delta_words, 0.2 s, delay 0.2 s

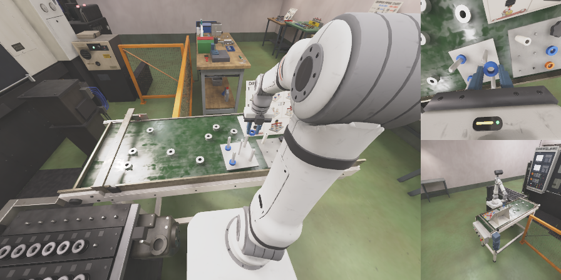R 197 459 468, 1 100 -1, 100 -1 -3, 31. Base. Head -6 48. Camera 597, 0 74 67, 100 0 0

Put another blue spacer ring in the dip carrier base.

R left 16 down 8 away 8 tipaway 0 close 31 B500500500
